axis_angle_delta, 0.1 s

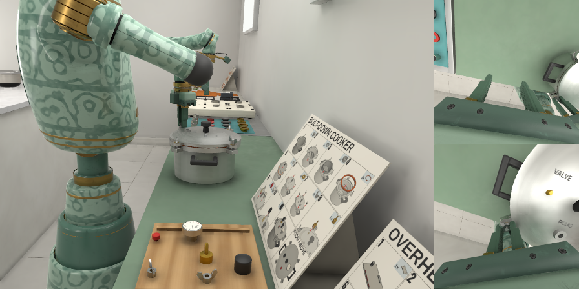R 301 118 157, 0 0 -100, 45 -89 1, 15. L 411 330 254, 0 0 -100, -13 -99 0, 60. Base. Camera 242 -1114 422, 15 95 -27, 99 -14 4

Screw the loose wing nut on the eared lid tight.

right position: 0.0 -0.1 0.0; rotation: 0.00 0.00 -1.00 10.3; gripper: 0.0
left position: 0.0 0.0 0.0
base: 0.0 0.0 0.0
